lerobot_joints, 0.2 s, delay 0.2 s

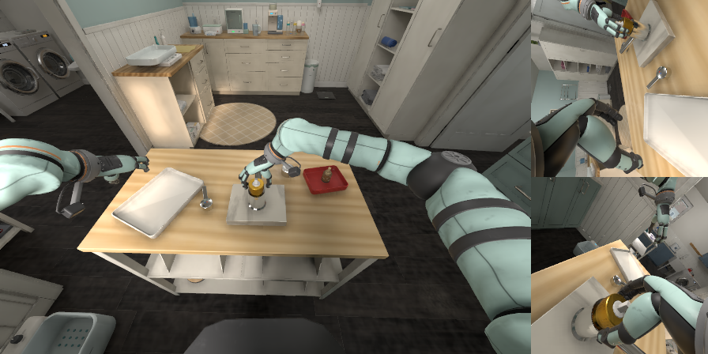R joints 84 38 -70 85 119 -65 -14, 512 20 929, 1 -1 -100, 2 100 -1, 55, tips 13 6 105, 18 73 105, 4 73 105. L joints 20 86 -5 124 81 -65 4, 491 360 1003, 43 38 -82, -66 75 1, 59, tips 13 -4 104, 18 -75 106, 3 -75 105. Torso joints 228. Camera 153 0 1352, 68 -1 -73, -1 -100 0
{"right_j1.pos": 84.1, "right_j2.pos": 37.9, "right_j3.pos": -69.8, "right_j4.pos": 84.6, "right_j5.pos": 118.6, "right_j6.pos": -65.4, "right_j7.pos": -13.7, "right_grip.pos": 68, "right_thumb_x.pos": 12.7, "right_thumb_y.pos": 5.8, "right_thumb_z.pos": 104.7, "right_index_x.pos": 18.2, "right_index_y.pos": 73.4, "right_index_z.pos": 105.4, "right_middle_x.pos": 3.8, "right_middle_y.pos": 73.1, "right_middle_z.pos": 105.3, "left_j1.pos": 19.8, "left_j2.pos": 85.6, "left_j3.pos": -5.2, "left_j4.pos": 124.2, "left_j5.pos": 80.6, "left_j6.pos": -64.5, "left_j7.pos": 4.2, "left_grip.pos": 73, "left_thumb_x.pos": 12.6, "left_thumb_y.pos": -3.6, "left_thumb_z.pos": 104.4, "left_index_x.pos": 17.9, "left_index_y.pos": -75.3, "left_index_z.pos": 105.6, "left_middle_x.pos": 3.1, "left_middle_y.pos": -75.2, "left_middle_z.pos": 105.1, "t1.pos": 228.4}

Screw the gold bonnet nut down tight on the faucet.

{"right_j1.pos": 85.9, "right_j2.pos": 24.8, "right_j3.pos": -64.3, "right_j4.pos": 59.5, "right_j5.pos": 145.6, "right_j6.pos": -100.3, "right_j7.pos": -49.4, "right_grip.pos": 52, "right_thumb_x.pos": 12.8, "right_thumb_y.pos": 12.4, "right_thumb_z.pos": 104.7, "right_index_x.pos": 18.2, "right_index_y.pos": 67.3, "right_index_z.pos": 105.4, "right_middle_x.pos": 3.8, "right_middle_y.pos": 65.3, "right_middle_z.pos": 105.4, "left_j1.pos": 19.9, "left_j2.pos": 85.7, "left_j3.pos": -5.2, "left_j4.pos": 124.4, "left_j5.pos": 80.5, "left_j6.pos": -64.7, "left_j7.pos": 4.5, "left_grip.pos": 74, "left_thumb_x.pos": 12.7, "left_thumb_y.pos": -4.1, "left_thumb_z.pos": 104.4, "left_index_x.pos": 17.9, "left_index_y.pos": -75.5, "left_index_z.pos": 105.6, "left_middle_x.pos": 3.2, "left_middle_y.pos": -75.4, "left_middle_z.pos": 105.1, "t1.pos": 228.4}
